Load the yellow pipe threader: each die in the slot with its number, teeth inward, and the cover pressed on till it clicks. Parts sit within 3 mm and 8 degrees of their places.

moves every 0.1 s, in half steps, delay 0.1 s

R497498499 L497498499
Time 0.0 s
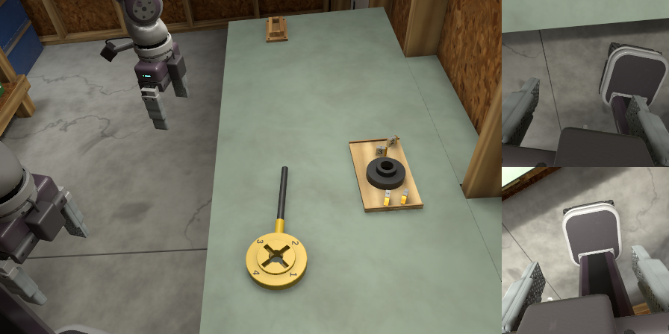C546 R425624328500600500472500404094e389507316 L447638423499600500473499404094e419517413

B499501498
B498505492
B496511484
B494517475
B492522467
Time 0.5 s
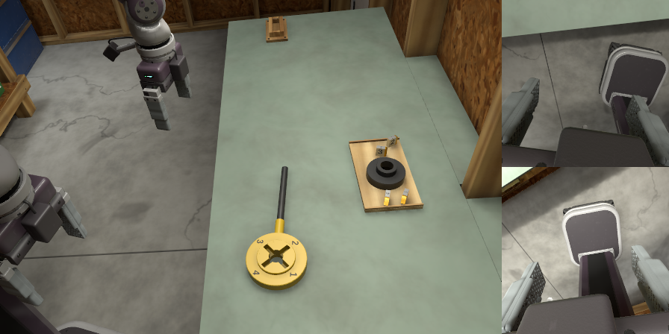C546 R424624328500600500469500405094e388507317 L449638422499600500470500405094e421517413

B490527460
B488532452
B487536445
B486541439
B485545433
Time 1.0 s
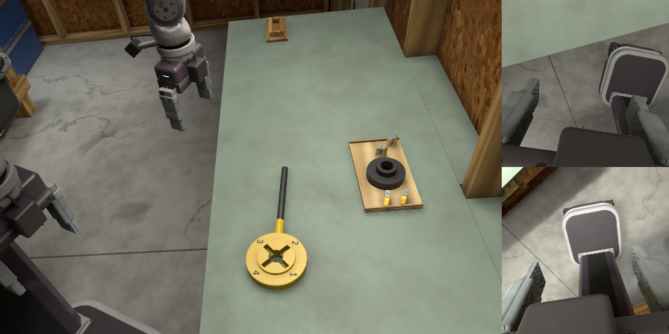C546 R418624331500600500454500411094e382507326 L459638420499600500454499411094e429517416

B484548428
B484551424
B483554420
B482556417
B482557415
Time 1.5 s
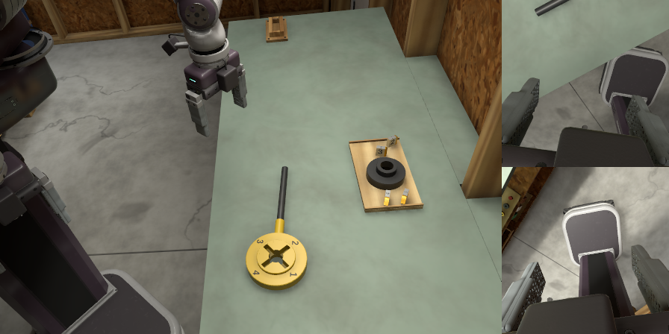C546 R411624338500600500431500427094e375507342 L474638412499600500432499427094e444517417

B482558414
B481558414
B481558415
B482557415
L497498499 B483555417
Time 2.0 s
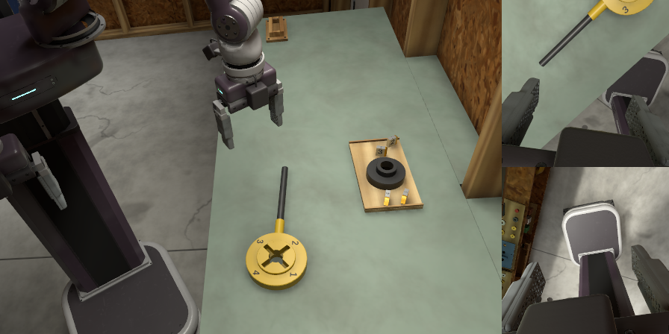C546 R405624349500600500412500452094e372507363 L488638400499600500413499452094e461517413

B483553421
R496500497 B483551425
B484548429
B485544434
B486540440
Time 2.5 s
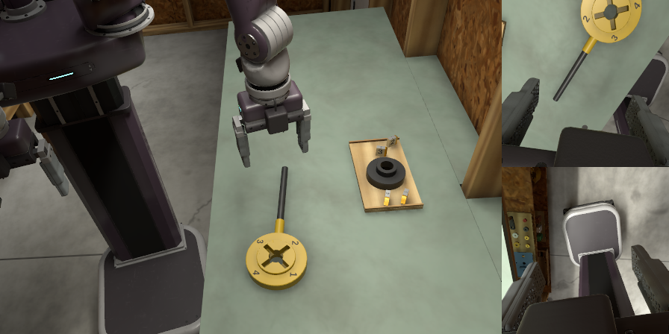C546 R403624359500600500402500478094e375507382 L497638385499600500403499478094e474517405

B488536447
B489531453
B491526461
B492521469
B494515477
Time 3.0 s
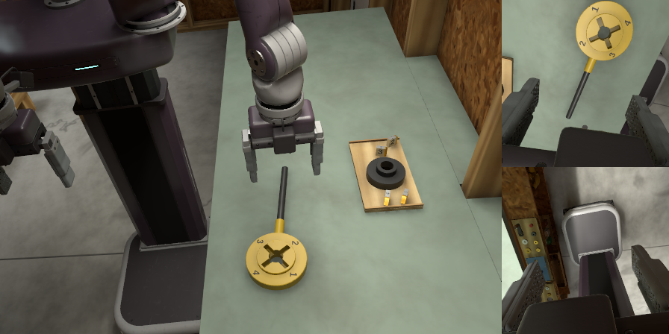C546 R403624365500600500400500496094e380507394 L500638374499600501400499495094e482517398

B496509485
B499504493
hold
hold
hold
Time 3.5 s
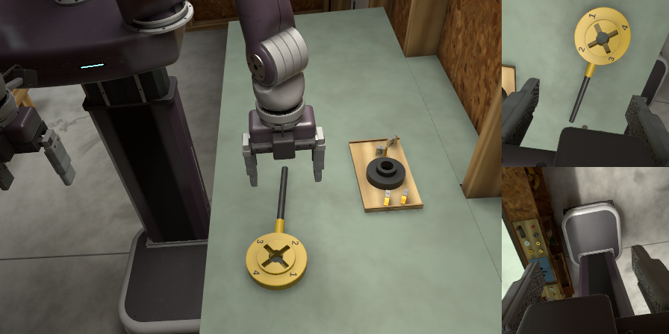C546 R403624366500600500400500499094e382507397 L500638372499600501400499499094e483517395

hold
hold
hold
hold
hold
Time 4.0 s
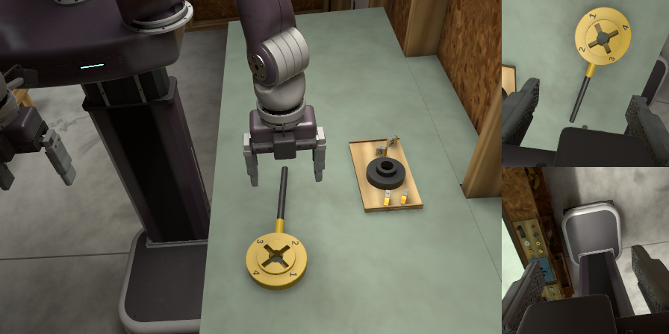C546 R403624366500600500400500499094e382507397 L501638372499600501400499499094e483517395

L505502509500494500460
L515506519500486500460
L534518540500468500460
L556528563499450498474
L572538579499436498500
